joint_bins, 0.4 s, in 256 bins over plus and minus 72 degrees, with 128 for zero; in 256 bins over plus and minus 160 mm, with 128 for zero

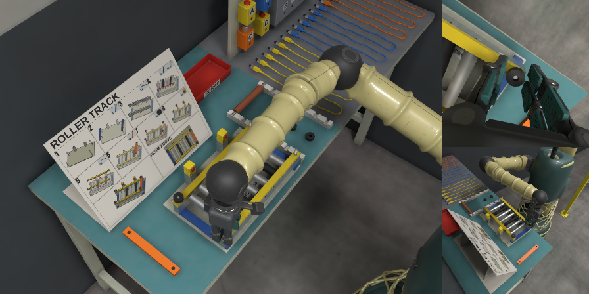R joints 107 10 93 92 -73 -95 -102, 651 200 81, 0 0 -100, -11 99 0, 34. Torso joints 405. Base. Camera 424 652 1151, 27 -51 -82, -88 -47 0

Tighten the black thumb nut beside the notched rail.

123 128 134 128 123 123 48 77 127 128 128 128
